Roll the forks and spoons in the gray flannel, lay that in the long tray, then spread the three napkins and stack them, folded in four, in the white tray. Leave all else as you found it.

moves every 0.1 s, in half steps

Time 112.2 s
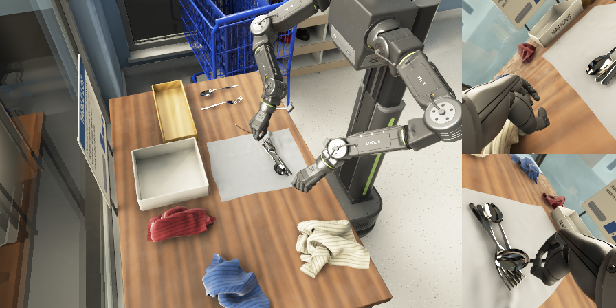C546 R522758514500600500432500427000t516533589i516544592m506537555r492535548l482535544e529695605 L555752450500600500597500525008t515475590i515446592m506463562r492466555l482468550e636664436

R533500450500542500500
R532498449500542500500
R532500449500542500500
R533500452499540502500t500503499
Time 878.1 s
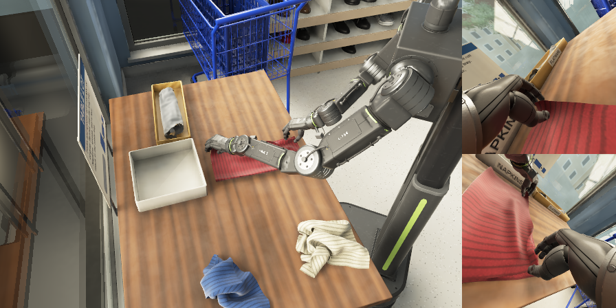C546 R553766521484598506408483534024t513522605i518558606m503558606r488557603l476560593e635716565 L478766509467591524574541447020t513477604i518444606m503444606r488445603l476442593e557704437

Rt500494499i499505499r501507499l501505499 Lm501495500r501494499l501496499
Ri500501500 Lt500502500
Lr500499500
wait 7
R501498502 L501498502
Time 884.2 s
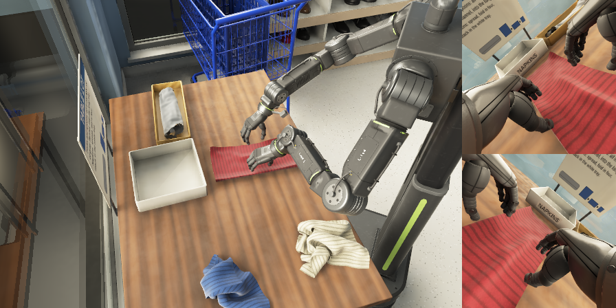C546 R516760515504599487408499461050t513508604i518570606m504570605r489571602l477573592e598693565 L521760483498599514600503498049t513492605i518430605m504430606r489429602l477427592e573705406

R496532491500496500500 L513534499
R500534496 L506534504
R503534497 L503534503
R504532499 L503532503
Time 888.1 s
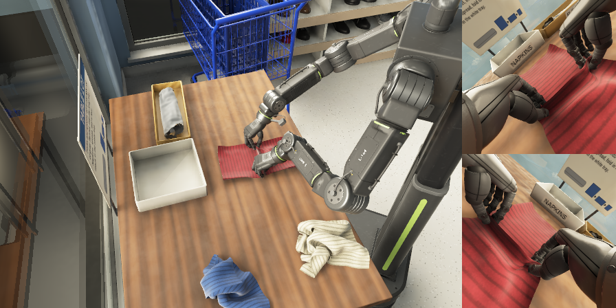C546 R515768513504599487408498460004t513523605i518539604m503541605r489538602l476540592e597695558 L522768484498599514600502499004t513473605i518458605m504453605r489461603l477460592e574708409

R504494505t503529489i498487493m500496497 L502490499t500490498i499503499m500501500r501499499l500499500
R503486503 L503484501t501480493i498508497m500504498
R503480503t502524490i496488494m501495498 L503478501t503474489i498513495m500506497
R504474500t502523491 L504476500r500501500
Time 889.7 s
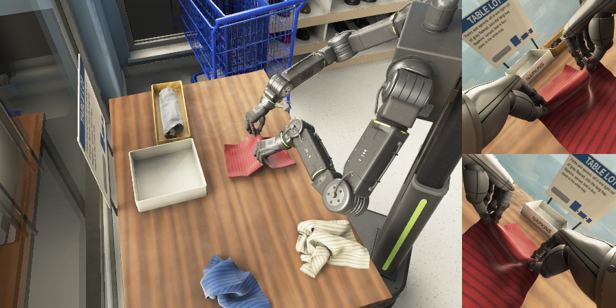C546 R516749514494598483409488461000t513528604i519540605m503541605r489538602l476540592e601693570 L522749484488598514599512499000t513469605i518456606m504456604r489461603l477460592e573704404

L503488501t502477490i498515494
hold
hold
Lt501476490m500506498
hold
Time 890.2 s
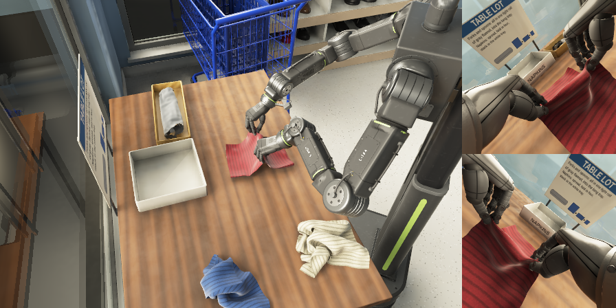C546 R516747514493598482409486461000t513528604i519540605m503541605r489538602l476540592e602693571 L522747484487598514599513499000t514469605i520457606m504456605r489460603l477460592e573704404

hold
hold
hold
Li496515494
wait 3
R502494499 L502494499
R502486499e496492506 L500486500499502503500
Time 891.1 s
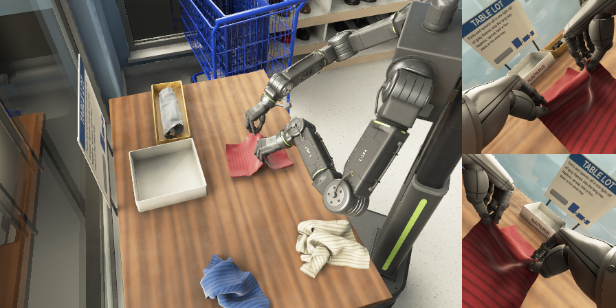C546 R516747514493598482409486461000t513528604i519540605m503541605r489538602l476540592e602693571 L522747484487598514599513499000t514469605i519457606m504456606r489460603l477460592e573704404

R500474500499502503500e497490510 L497474499500502504500
R498464501498504505500e499490513 L497464499498504507500
R497452499497504508500 L497454497498504507500
R496446500497506508500 L495446498499506509500
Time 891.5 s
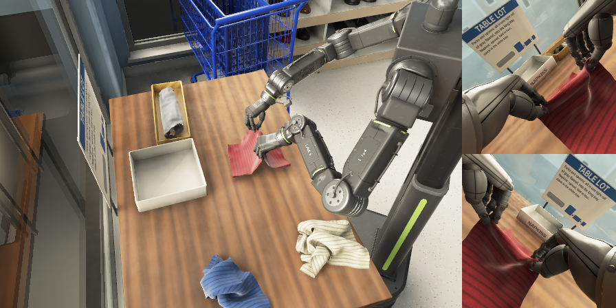C546 R515742513490598481409484463000t513528604i519540605m503541605r489538602l476540592e601691573 L521742484484598514599516497000t514469605i519457606m504456606r489460603l477460592e571703403

R495440498495506509500 L493440498499506509500
R495438498495506509500 L493438498500506511500
R495438498495506509500 L495438498500506511500e481478490
R493438498495506510500 L495440498499506509500e483480490
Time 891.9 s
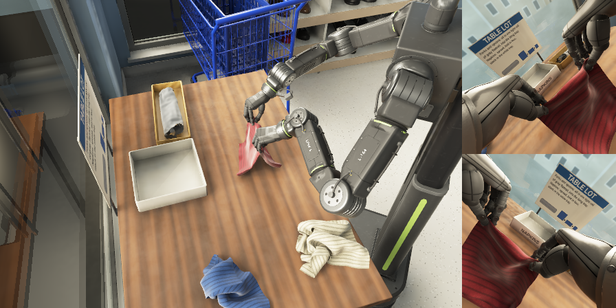C546 R513732513485597479408478466000t513528604i519540605m503541605r489538602l476540592e602690575 L520732483479597515597522494000t514469605i519457606m504456606r489460603l477460592e569700401

R493438498495506510500 L494438500499508509500e506504500
R493438498495506509500 L494438500499508509500e548546524
R495438498497506508500 L494438500500506511500e583580551
R496438500497506508500 L495440498500506511500e601594576
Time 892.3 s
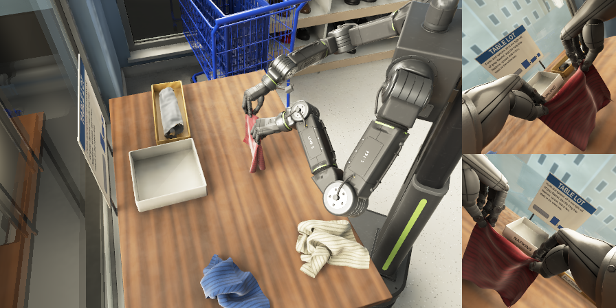C546 R512722513479595477408473470000t513528604i519540605m503541605r489538602l476540592e602689576 L518722483475596516596526489000t514469605i519457606m504456606r489461603l477460592e574705403

R496440500497506510500 L494440496500504511500e602590600
R495440498495506509500 L493440494500504511500e597582621
R495440498495506509500 L493440494498504512500e591568645
R495440498495506509500 L493442494498504512500e584552665
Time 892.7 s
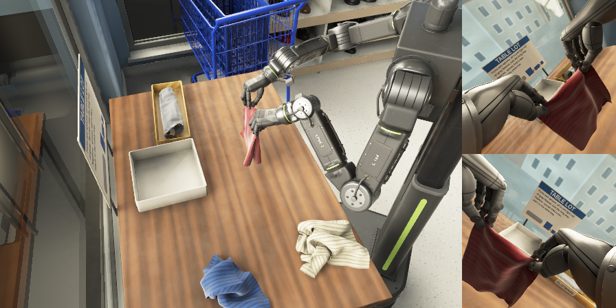C546 R510712512474594476409468474000t513528604i519540605m503541605r489538602l476540592e601687577 L516712483471594517594532486000t514469605i519457606m504456606r489461603l477460592e590719421

R495444498495506509500 L494446496497504510500e572532672
R495450498497506508500 L497454497499504509500e559514666
R497462499498504505500 L497464499498504507500e540500635
R499472498500502504500 L499476498e525494597
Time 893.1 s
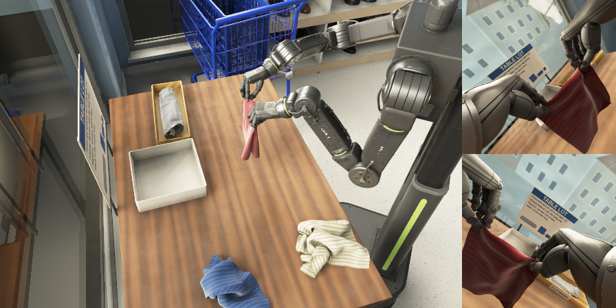C546 R509704512469592475409464478000t513528604i519540605m503541605r489538602l476540592e600686577 L515704482467593517592536484000t514469605i519457606m504456606r489461603l477460592e601723447

L500486500e511494556
L502492499r500501499
hold
R502498499
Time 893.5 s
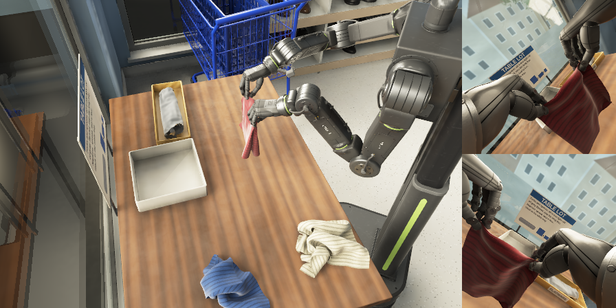C546 R509702512468591475410463478000t513528604i519540605m503541605r489538602l476540592e599685577 L515702482466592517591537483000t514469605i519457606m504456606r489460603l477460592e602722454

hold
Lm500506497
hold
Lt501475490
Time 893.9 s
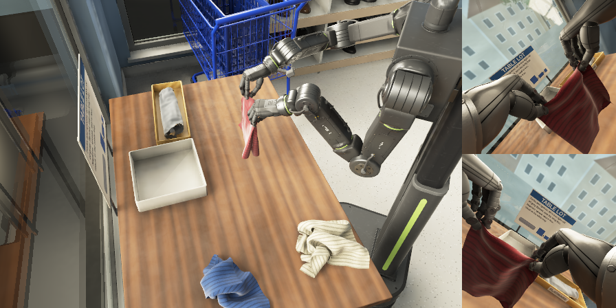C546 R509702512468591475410463478000t513528604i519540605m503541605r489538602l476540592e599685577 L515702482466592517591537483000t514469605i519457606m503456606r489460603l477460592e602722454

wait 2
Lm501507497
Lt501475489
Li496516493
hold
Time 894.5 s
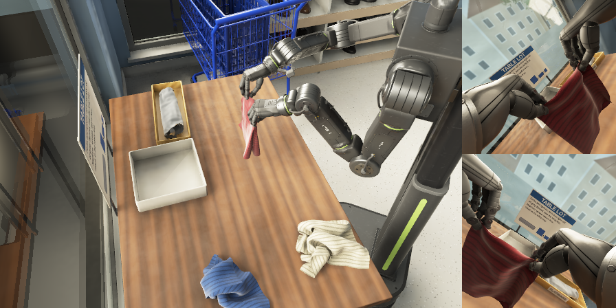C546 R509702512468591475410463478000t513528604i519540605m503541605r489538602l476540592e599685577 L515702482466592517591537483000t514469605i520457606m503456606r489460603l477460592e602722454

Li496516493
hold
hold
hold
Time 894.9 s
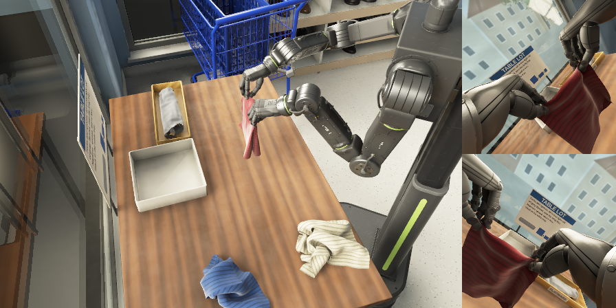C546 R509702512468591475410463478000t513528604i519540605m503541605r489538602l476540592e599685577 L515702482466592517591537483000t514469605i519457606m504456606r489460603l477460592e602722454

hold
hold
hold
hold
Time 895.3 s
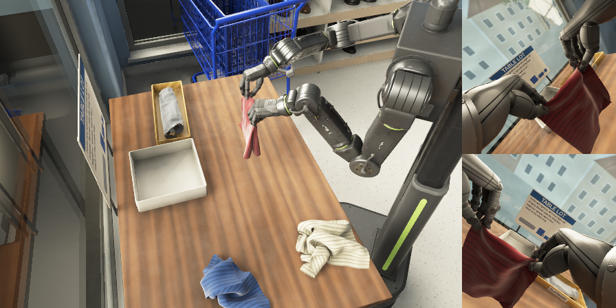C546 R509702512468591475410463478000t513528604i519540605m503541605r489538602l476540592e599685577 L515702482466592517591537483000t514469605i519456606m504456606r489460603l477460592e602722454

hold
hold
B501499503
B505496512
B512492525
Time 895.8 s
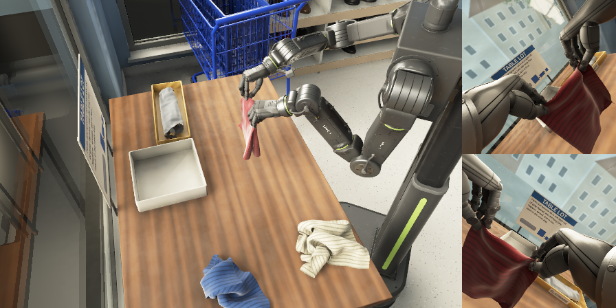C546 R508702510469591474410463476000t513528604i519540605m503541605r489538602l476540592e598685577 L515702480465592516592537485000t514469605i519456606m504456606r489460603l477460592e602722454

B518488539
B524484551
B529481561
B533479570
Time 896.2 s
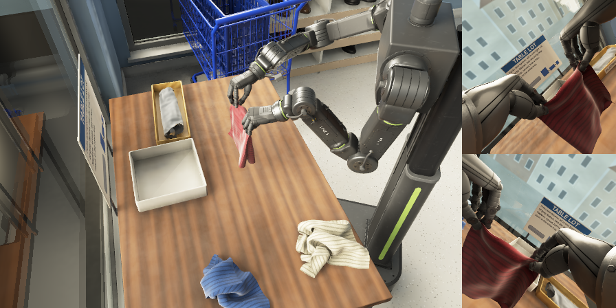C546 R498702500473591470415463463000t513528604i519540605m503541605r489538602l476540592e579685579 L509702471463592511593537499000t514469605i519456606m504456606r489460603l477460592e600722458

B535478576
B537477579
B537477580
B537477579
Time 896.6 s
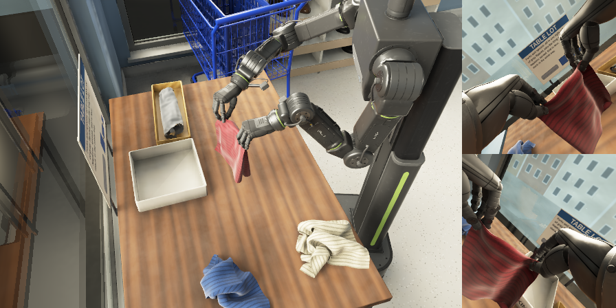C546 R487702481481591464426463445000t513528604i519540605m503541605r489538602l476540592e549685576 L505702456462592502591537520000t514469605i519457606m504456606r489460603l477460592e596722463

B535478574
B531480567
B527483558
B522486548
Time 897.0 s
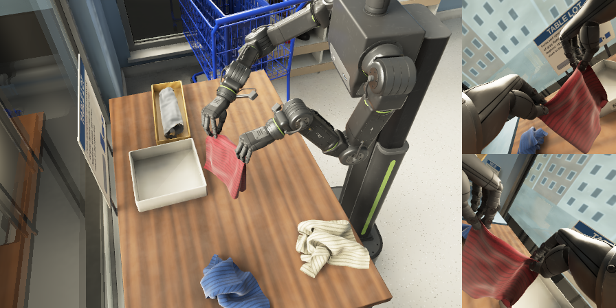C546 R482702465487591462436463433000t513528604i519540605m503541605r489538602l476540592e524685569 L503702444462593496586537535000t514469605i519457606m504456606r489460603l477460592e592722467

B516489535
B509493521
hold
hold
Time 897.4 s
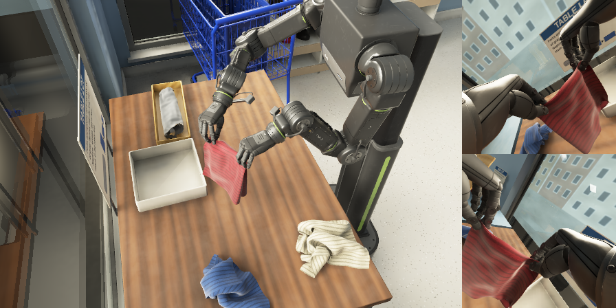C546 R481702459489591461441463429000t513528604i519539605m503541605r489538602l476540592e515685565 L504702439463592493583537541000t514469605i519457606m504456606r489460603l477460592e591722468

hold
hold
hold
hold
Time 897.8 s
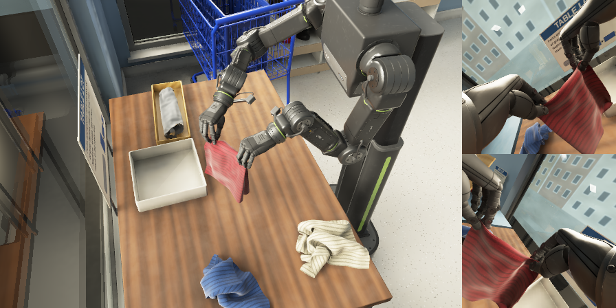C546 R481702459489591461441463429000t513528604i519539605m503541605r489538602l476540592e515685565 L504702438463592493584537541000t514469605i519457606m504456606r489460603l477460592e591722468

hold
hold
hold
hold
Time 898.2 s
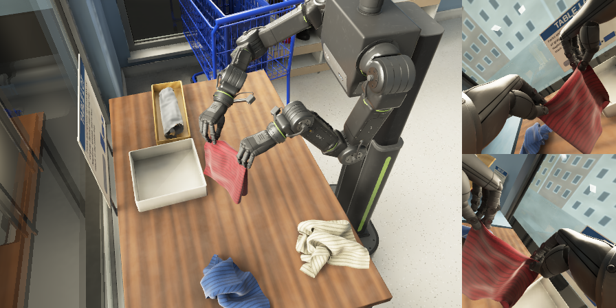C546 R481702459489591461441463429000t513528604i519539605m503541605r489538602l476540592e515685565 L504702438462592493583537541000t514469605i519457606m504456606r489460603l477460592e591722468

hold
hold
R499498504 L497498503
R494496509 L492496506499502502500
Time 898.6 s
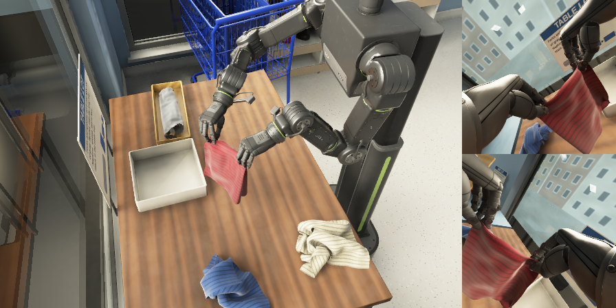C546 R481702459489591461441463429000t513528604i519539605m503541605r489538602l476540592e515685565 L503702439462592493584537541000t514469605i519457606m504456606r489460603l477460592e590722468

R486496515499502502500 L482496512499504502500e489500487
R478494521498504501500 L473494517499508502500e486500467
R469494529497506503500 L461494523499510504500e480500451
R461492537497506503500 L452492526499512504500e476498444
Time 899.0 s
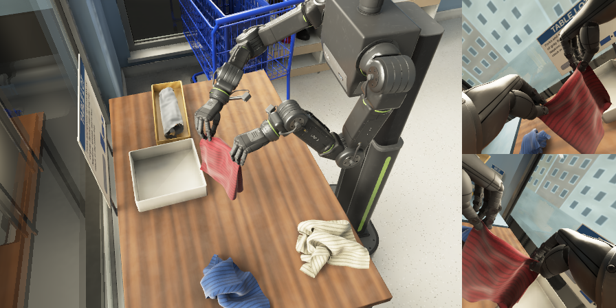C546 R477701462487591460439461430000t513528604i519539605m503541605r489538602l476540592e515685567 L498701441461592494585538537000t514469605i519457606m504456606r489460603l477460592e588722464

R456492542497506505500 L444492531500514506500e470494442
R453488543497506505500 L442490532500514506500e466490443
R451490545497508505500 L441490534500516506500e463488445
R451490545497508503500 L441490534500516506500e461484444
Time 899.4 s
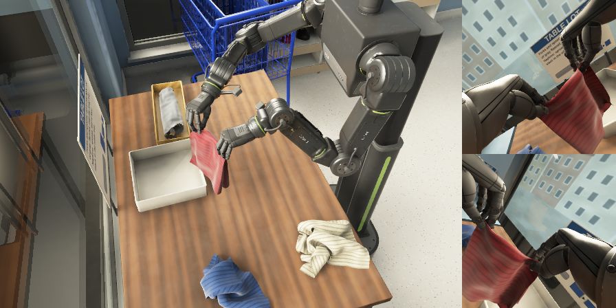C546 R468700470483590459438458434000t513528604i519539605m503541605r489538602l476540592e515683572 L488700447458591497586541530000t514469605i519457606m504456606r489460603l477460592e583720455

R451490545497508503500 L439490533500516506500e459482445
R451490545497506503500 L439490533500514506500e456478447
R453490543497506505500 L439488533498514508500e456476449
R453490543497508505500 L439488533498516508500e455472453
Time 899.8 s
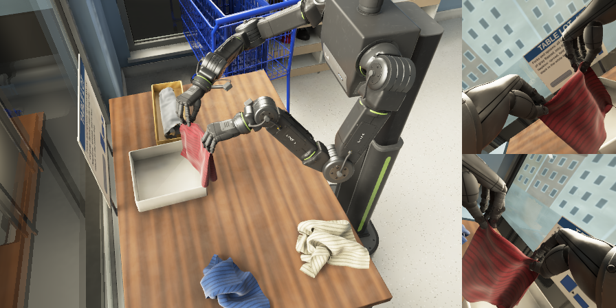C546 R460698477480589458436456437000t513528604i519539605m503541605r489538602l476540592e514681577 L477698453455589500587544522000t514469605i519457606m504456606r489460603l477460592e576717446

R452492541497508505500 L440490531500516508500e454470455
R452492539497508505500 L441490528500514506500e455468459
R451494535497508505500 L440492523500512506500e456470472
R451492526496510507500 L439492519500512508500e456472486
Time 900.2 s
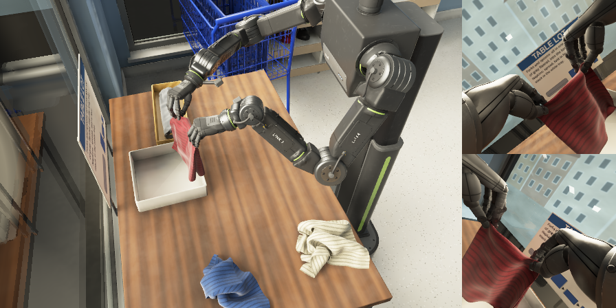C546 R451697483476587457435453441000t513528604i519540605m503541605r489538602l476540592e514680580 L467697457452588503587547516000t514469605i519457606m504456606r489460603l477460592e568712440

R451494522496512507500 L438494514500510508500e459472485
R452494516496512507500 L437494510500510508500e458468478
R451496512498512508500 L436496506500508508500e459468483
R452496510498512508500 L437496504499508510500
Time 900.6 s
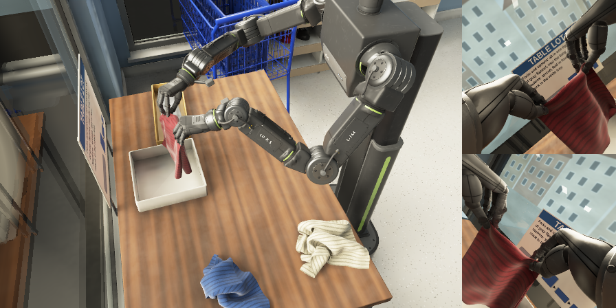C546 R442697486470585457433449446000t513528604i519539605m503541605r489538602l476540592e514679579 L456697459449586506586550511000t514469605i519457606m504456606r489460603l477460592e562707437

R452498510498514508500 L437496502499506510500
R451498512497514510500 L437494504499506510500
R452496510495514509500 L436494506499506510500e457466499
R452496510495512509500 L436494506497508510500e457458491
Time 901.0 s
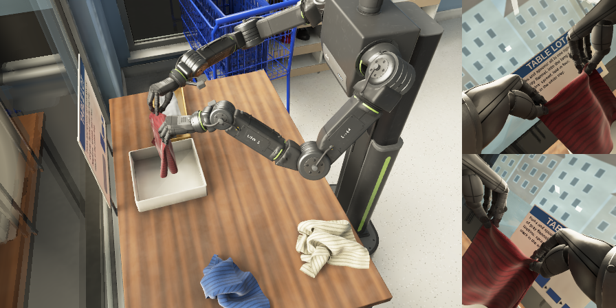C546 R433696488462583459432445452000t513528604i519539605m503541605r489538602l476540592e513680575 L444697460445583507583555507000t514469605i519457606m504456606r489460603l477460592e555703438

R452496510496512507500 L437496504497508510500e457458490
R452498510498514508500 L437496502500508508500
R454498510498514508500 L439496502500506508500
R456496509498512508500 L441494505500506508500
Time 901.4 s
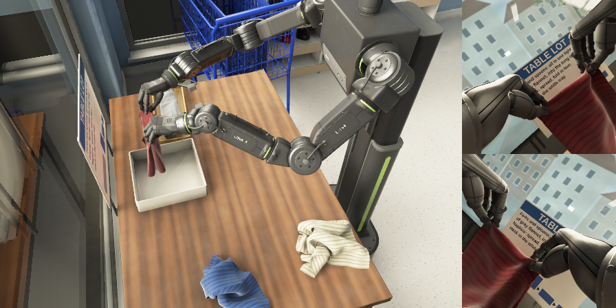C546 R425696489456581460431442458000t513528604i519540605m503541605r489538602l476540592e513680571 L433696460442581509581558504000t514469605i519457606m504456606r489460603l477460592e548696437

R461496508498510508500 L449494505498506508500
R467496508498510508500 L457496505498504508500
R478496506 L470496502498504506500
R486498505499506504500 L481496501
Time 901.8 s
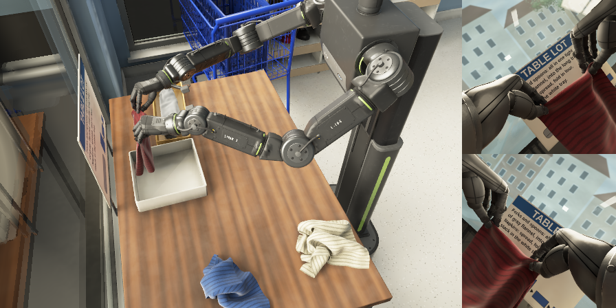C546 R419696490452579461431439462000t513528604i519540605m503541605r489538602l476540592e512679567 L426696460439579509579561501000t514469605i519457606m504456606r489460603l477460592e543691439

R493496502 L491496502
hold
hold
L502498501
